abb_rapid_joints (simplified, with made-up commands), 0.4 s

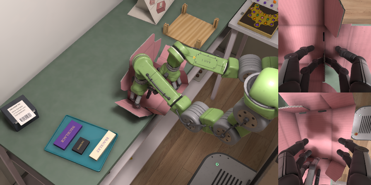R joints -27 -14 78 42 135 119 -14, 508 -5 84, 17 0 -99, -99 1 -17, 79, tips 19 -51 147, 18 45 147, -18 43 146, -18 -47 147. L joints -10 16 28 66 126 140 45, 566 115 50, 1 0 -100, 2 100 0, 55, tips 18 35 147, 18 -35 147, -18 -7 145, -18 7 145. Torso joints 706. Base. Camera 58 916 1365, 33 -51 -80, -82 -57 3
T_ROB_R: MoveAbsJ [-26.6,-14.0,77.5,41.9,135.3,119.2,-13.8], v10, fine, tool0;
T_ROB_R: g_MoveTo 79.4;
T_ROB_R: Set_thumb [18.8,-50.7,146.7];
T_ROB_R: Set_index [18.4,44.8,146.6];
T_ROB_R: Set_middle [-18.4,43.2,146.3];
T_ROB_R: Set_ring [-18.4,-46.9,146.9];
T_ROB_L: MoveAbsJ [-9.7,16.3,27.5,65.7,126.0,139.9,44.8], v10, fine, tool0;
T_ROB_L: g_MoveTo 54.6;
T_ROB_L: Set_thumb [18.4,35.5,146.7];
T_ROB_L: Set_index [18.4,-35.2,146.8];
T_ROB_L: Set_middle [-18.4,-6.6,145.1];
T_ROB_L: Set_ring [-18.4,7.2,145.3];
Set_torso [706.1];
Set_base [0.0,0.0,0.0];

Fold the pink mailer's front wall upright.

T_ROB_R: MoveAbsJ [-36.4,-33.5,79.8,62.8,131.3,107.6,0.2], v300, fine, tool0;
T_ROB_R: g_MoveTo 56.7;
T_ROB_R: Set_thumb [18.7,-37.6,146.7];
T_ROB_R: Set_index [18.4,33.3,146.6];
T_ROB_R: Set_middle [-18.4,32.2,146.4];
T_ROB_R: Set_ring [-18.4,-32.7,146.9];
T_ROB_L: MoveAbsJ [-9.7,16.8,26.8,65.1,126.4,139.3,45.2], v10, fine, tool0;
T_ROB_L: g_MoveTo 54.8;
T_ROB_L: Set_thumb [18.4,35.5,147.4];
T_ROB_L: Set_index [18.4,-35.3,146.0];
T_ROB_L: Set_middle [-18.4,6.3,139.6];
T_ROB_L: Set_ring [-18.4,-5.6,140.1];
Set_base [0.0,-0.1,0.0];
